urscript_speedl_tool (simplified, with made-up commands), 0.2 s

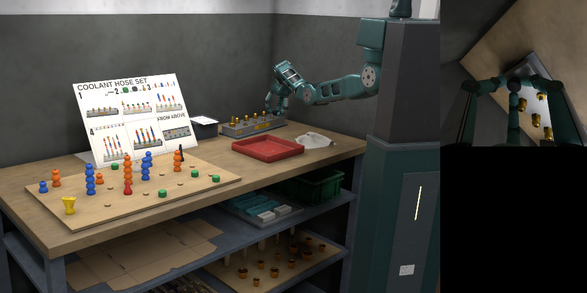R 266 482 2046, -13 96 25, -42 18 -89, 30, tips 0 -23 152, 20 12 152, -20 11 152. Base. Camera 548, 1 31 95, 100 -2 0

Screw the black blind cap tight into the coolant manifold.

speedl(in_tool([0.001, -0.002, -0.001, -0.33, -0.26, -1.39]), a=5)
rq_move(199)
set_thumb([0.000, -0.005, -0.002])
set_index([0.005, 0.004, -0.002])
set_middle([0.000, 0.000, 0.000])
set_base([0.000, 0.000, 0.00])
